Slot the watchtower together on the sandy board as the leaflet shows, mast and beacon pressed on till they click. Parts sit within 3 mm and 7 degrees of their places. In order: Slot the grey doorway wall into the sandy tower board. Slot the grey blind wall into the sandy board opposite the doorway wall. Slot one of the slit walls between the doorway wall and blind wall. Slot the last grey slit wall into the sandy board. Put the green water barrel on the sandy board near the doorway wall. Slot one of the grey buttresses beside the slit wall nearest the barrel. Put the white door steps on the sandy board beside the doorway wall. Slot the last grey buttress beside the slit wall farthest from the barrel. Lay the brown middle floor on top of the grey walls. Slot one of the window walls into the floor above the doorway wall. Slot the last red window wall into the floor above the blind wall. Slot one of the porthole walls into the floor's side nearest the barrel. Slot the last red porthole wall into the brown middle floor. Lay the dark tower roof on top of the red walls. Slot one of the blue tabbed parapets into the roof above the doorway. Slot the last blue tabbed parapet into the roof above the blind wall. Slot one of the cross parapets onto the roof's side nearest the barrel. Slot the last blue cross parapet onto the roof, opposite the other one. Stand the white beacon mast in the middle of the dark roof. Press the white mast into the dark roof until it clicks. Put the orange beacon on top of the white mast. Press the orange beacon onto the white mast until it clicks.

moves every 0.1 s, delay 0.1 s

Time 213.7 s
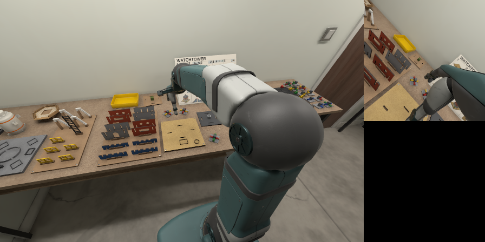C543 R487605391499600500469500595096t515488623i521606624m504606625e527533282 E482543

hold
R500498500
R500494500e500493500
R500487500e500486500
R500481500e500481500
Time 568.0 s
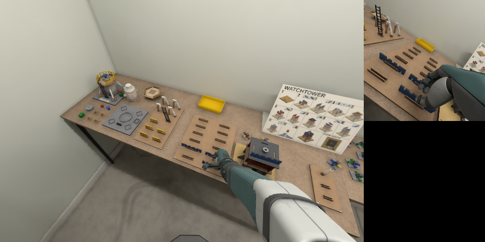C550 R539667324481598508539500592014t516532624i524561626m507562625e534547238 E591550

R500519500
R500521500
R500517500
R500509499
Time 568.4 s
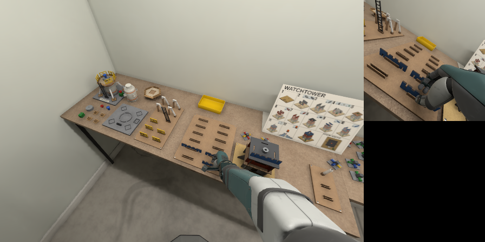C550 R539674324481598508539500592014t516532624i524561626m507562625e535551243 E591550

hold
hold
R500500500t500504500i500494500m500496500
hold
Rt500504500i499494499m500496500
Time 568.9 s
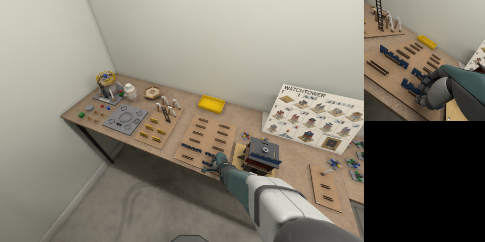C550 R539675324481598508539500592010t516534624i524559626m507560625e535551244 E591550

Rt500504500i499494499m500496500
Rt499504500i500495500m500496500
Rm500496500
Rt500499500i500501500m500495500
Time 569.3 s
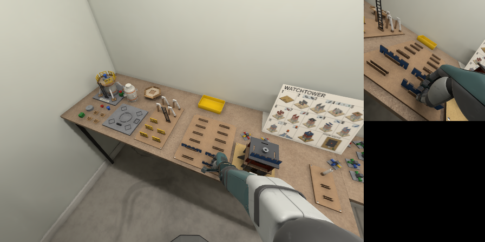C550 R539675324481598508539500592002t515537624i524554626m507556625e535551244 E591550

Rt500504499i499497499m500499500
Rt501513495i498493497m499496497
Rt502521492i497489496m499492495
Rt502522491i497488495m499490494
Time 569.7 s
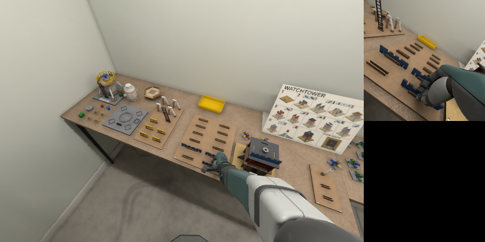C550 R539675324481598508539500592000t515539624i524553626m506554625e535551244 E591550

hold
Ri497487495
hold
hold
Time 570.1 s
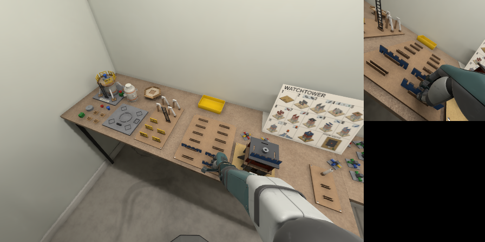C550 R539675324481598508539500592000t515540624i525553626m507554625e535551244 E591550

R500492499
R500483499
R502473499
R505467500500501500500
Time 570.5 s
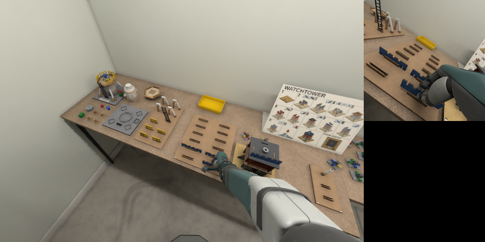C550 R539671324481598508539500592000t515539624i525552626m507554624e534548239 E591550

R513464500500503500500
R521463499501505500500
R526462498501506500500
R528462498500506500500
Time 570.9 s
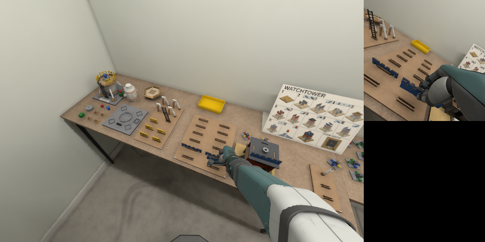C550 R546655324481598510544499590000t515539624i525552626m507554624e536541229 E591550

R529462499500505500500
R530461499501505499500
R529462498501506499500
R527465498500506500500
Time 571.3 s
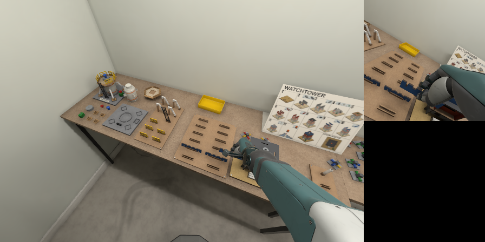C550 R556640324483598512550498587000t515539624i525552626m507554624e536538222 E591550

R521473499500504500500
R514482499500502499500
R508491499
hold
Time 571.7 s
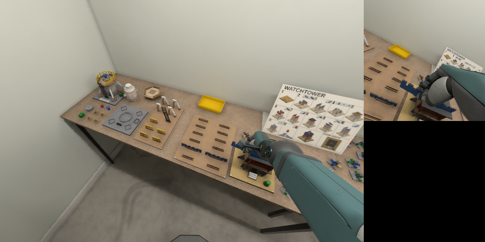C550 R566628323484598513555498583000t515539624i525552626m507554624e537536216 E591550

hold
hold
B501500501
B507500505
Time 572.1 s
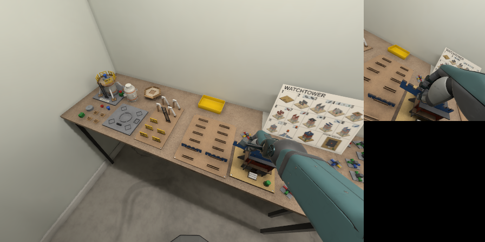C550 R566627323484598513555498583000t515539624i525552626m507554624e537536216 E591550

B519500514
B534501527
R502500500 B546502541
R500500501 B554503546
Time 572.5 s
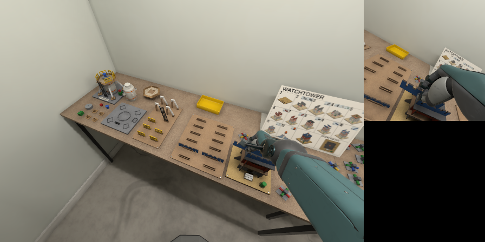C550 R566627323484598513555498583000t515539624i525552626m507554624e537536216 E591550

B559504549
Rt503520492m499491496 B560504549
B557504545
Ri495488494 B552504539
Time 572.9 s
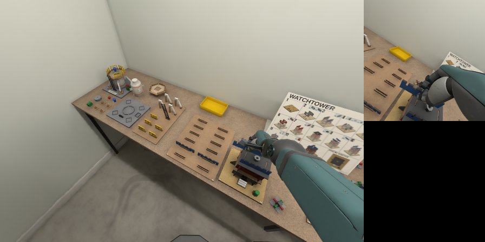C550 R566627323484598513555498583000t515539624i525552626m507554625e537536216 E591550

B543504531
B531503521
B516503510
R499499499500501500500
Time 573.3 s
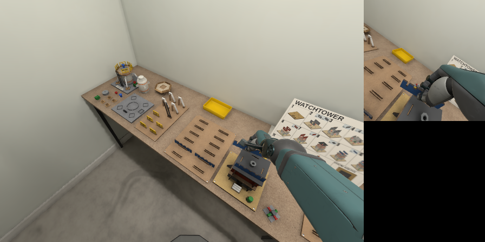C550 R566628323483598513555498583000t515540624i522552625m507554625e536536216 E591550

hold
hold
hold
hold
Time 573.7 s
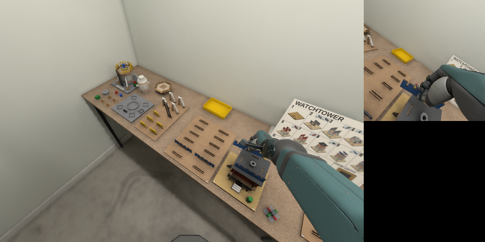C550 R566627323483598514556498583000t515540624i522552625m507554625e537536216 E591550

hold
R511507499500502500500 B500500500
R523515499501505500500
R531520499501507501500
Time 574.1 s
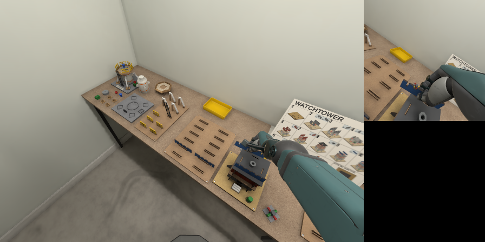C550 R571630323484598515559498581000t515540624i522552625m507554625e539536218 E591550

R533523498501507500500
R523520498501505500500
R511515498500502500500
R504508499i499488495m499490494
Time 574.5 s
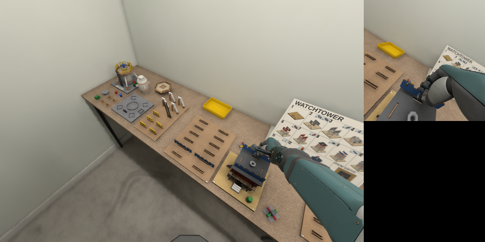C550 R580638323484597517564498576000t515540624i522552625m507554625e542539222 E591550

R501502499
hold
hold
hold
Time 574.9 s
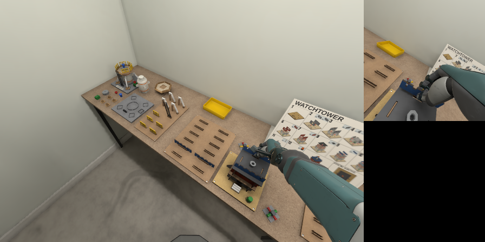C550 R580639322484597516564497576000t515539624i525552625m508554625e543539223 E591550

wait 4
R505494500500501500500
R512488500
R521489499499502499500
R527493499499503499500
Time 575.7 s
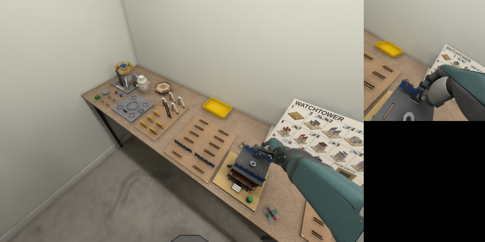C550 R583637322485597516565497576000t515539624i525552625m508554625e544539223 E591550

R525496500500503499500
R517498500500502499500
R508499499
R503499499500501500500
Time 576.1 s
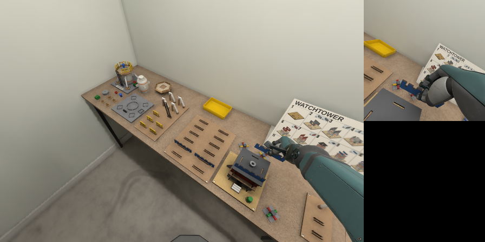C550 R593635322487598516568497573000t515539624i525552625m508554625e547540223 E591550

hold
hold
B499500500
B491500500
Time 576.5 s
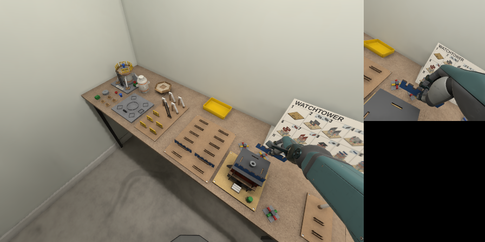C550 R593635322487598516569497573000t515539624i525552625m508554625e547540223 E591550

B477500500
B468500503
B470500505
B482500505
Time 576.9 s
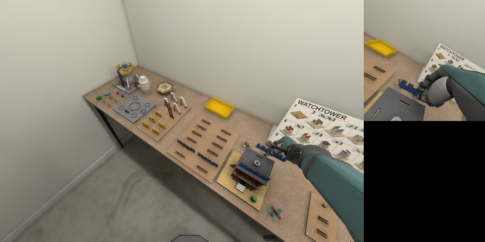C550 R593635322487598516568497573000t515539624i525552625m508554625e547540223 E591550

hold
hold
hold
hold
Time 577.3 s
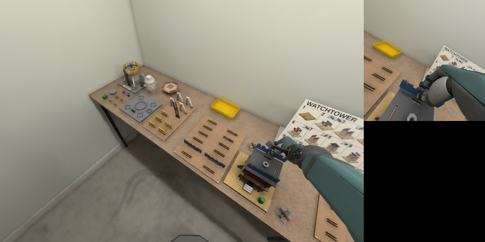C550 R593635322487598516569497573000t515539624i525552625m508554625e546540223 E591550

Rt504520492i496490496m498489494
hold
hold
hold
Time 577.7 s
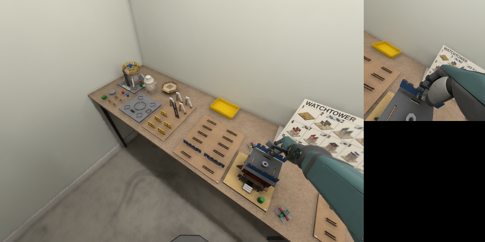C550 R593635322487598516569497573000t516539624i524552626m507553625e547540223 E591550

R501506499
R501511499
R501511500
R500508500
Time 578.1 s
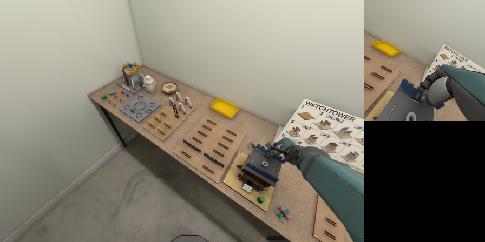C550 R593637322487598516569497573000t516539624i524553626m507553625e547541224 E591550

R500505499
hold
R500500500
hold
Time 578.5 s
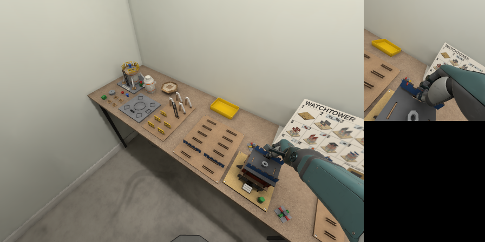C550 R593640322487598516569497573000t516539624i524553626m507553625e548541225 E591550

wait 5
R495492500500499500500
R489484500500498500500
R479482499501497500500
R472485499502496500500
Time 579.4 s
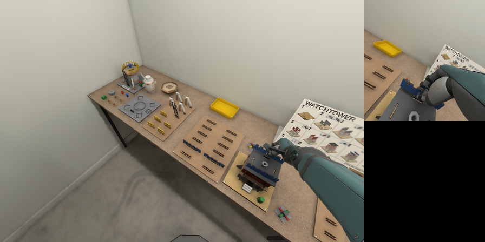C550 R591636322487598516568497574000t516539624i524553626m507553625e546540223 E591550

R475488500501497500500
R483492501500498501500
R491496501500499500500
R496499500500499500500
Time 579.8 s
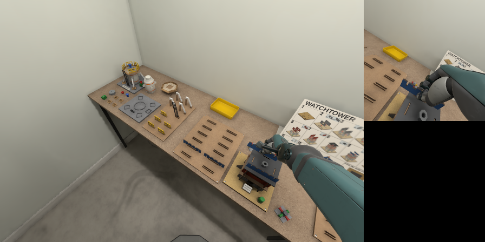C550 R581631322485597517564496577000t516539624i524553626m507553625e542537219 E591550

R499500500
hold
B501500500
B509500500
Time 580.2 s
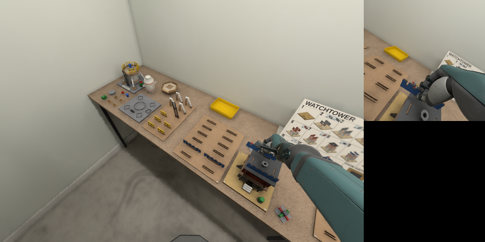C550 R581631322486598517564496577000t516539624i524553626m507553625e542537219 E591550

B523500500
B532500499
B530500498
B518500498
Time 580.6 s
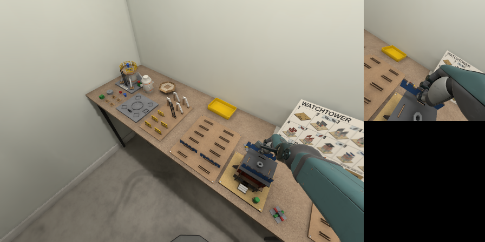C550 R581631322486598517564496577000t516539624i524553626m507553625e541537219 E591550

Rt502520492
hold
hold
hold
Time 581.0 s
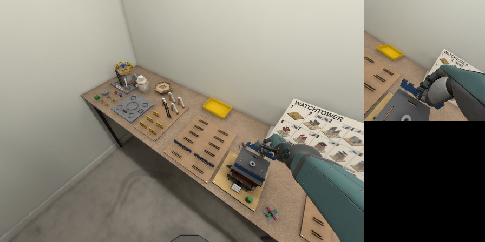C550 R581631322486598517564496577000t516539624i524553626m507553625e542537219 E591550

R500511500 B500500500
R498521500
R499521500
R500515500
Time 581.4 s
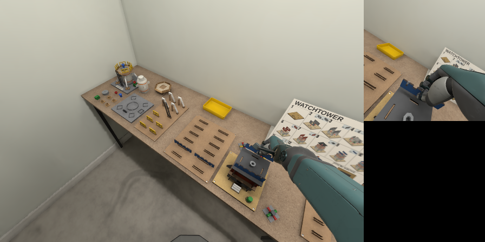C550 R580637322485598517564496577000t516539624i524553626m507553625e543539222 E591550

R500508500
hold
hold
hold
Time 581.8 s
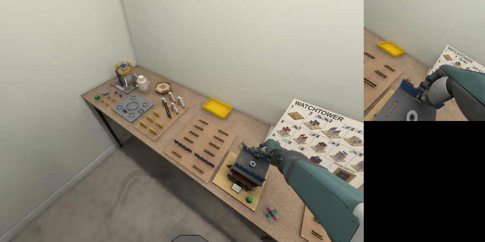C550 R580640322485597517564496577000t516539624i524553626m507553625e543539223 E591550

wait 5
R500501499501500500500
R500503499
R500503499
R500503499
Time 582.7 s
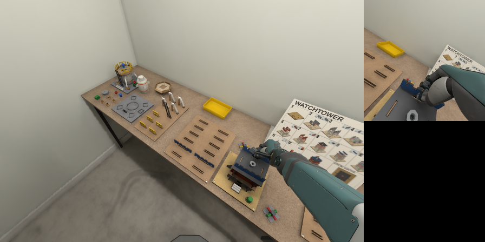C550 R580640322486597518564495577000t516539624i524553626m507553625e543539223 E591550

R500503499
R500503500
R500504500
R500504500
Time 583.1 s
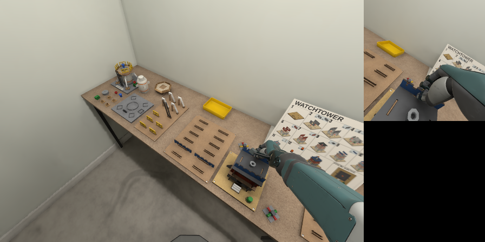C550 R580642322486597518564495577000t516539624i524553626m507553624e544540224 E591550

hold
hold
R500503500
R500504499
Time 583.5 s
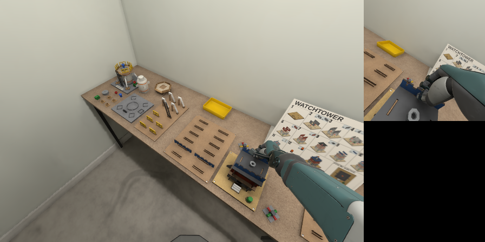C550 R580642322486597518564495577000t516539624i524553626m507553624e544540224 E591550

R500505499
R500505500
hold
hold
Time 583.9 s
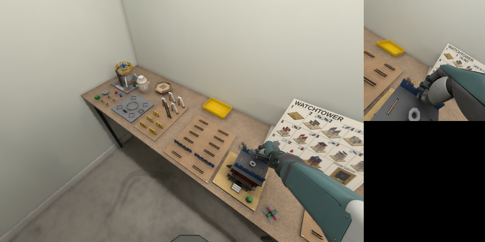C550 R580643323486597518564495577000t516539624i524553626m507553624e544540225 E591550

R500503500
R500502500t502516494i498492497m498492496
Rt500505498i499497499m499497498
Rt500499500i500501500m500501500
R500502499t500497500i500503500m501503500
Rt500495500i500505500m501505500
Rt500493500i500509499m500507500
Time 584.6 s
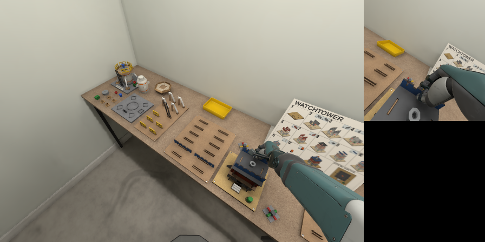C550 R580643322486597518564495577002t515537624i524554626m507555625e544540225 E591550

R500499500t500495500i500507499
Rt500498500i500504500m499503501
hold
hold
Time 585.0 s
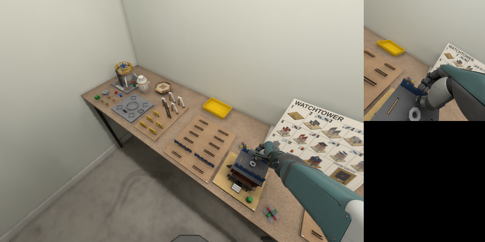C550 R580643322486597518564496577015t515532624i524562625m507562625e544540225 E591550

R500487500
R499475500
R495473500
R489479502501500501500
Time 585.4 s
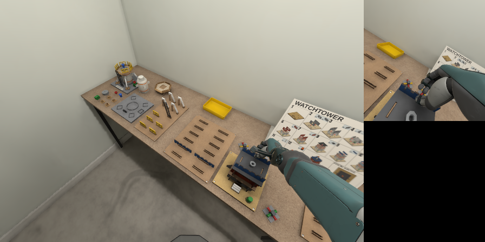C550 R580637322486597518564495577014t515532624i524562626m507561625e543539222 E591550

R476490505503500503500
R462501508504499505500
R454510509504499506500
R453517509504499506500
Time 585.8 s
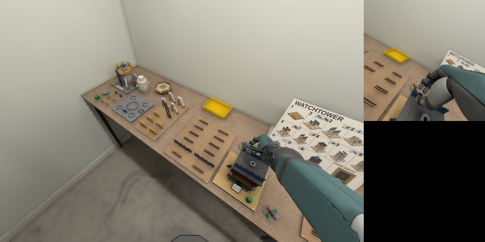C550 R565634326479595523563495577014t515532624i524562626m507561625e538537220 E591550

R455525509504498506500
R457530509504499506500
R458532509503499507500
R459533508503499506500
